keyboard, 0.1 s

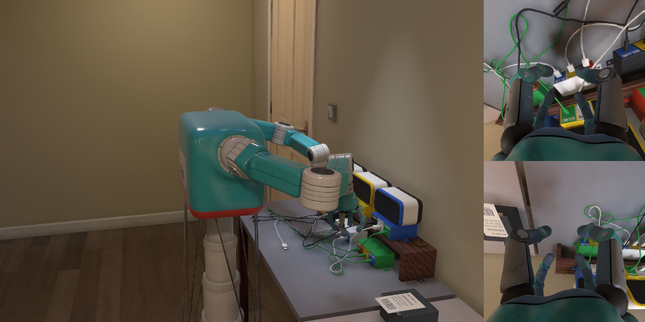R 325 602 1347, 15 99 6, 42 -12 90, 55, tips 0 -34 123, 34 0 123, 0 34 123, -34 0 123. L 325 668 1717, 17 98 -1, -53 10 85, 49, tips 0 31 123, 31 0 123, 0 -31 123, -33 0 123. Base. Camera 816, 0 27 96, 100 1 0

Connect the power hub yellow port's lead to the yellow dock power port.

L> a13 f4 w1 e7 j1 x1
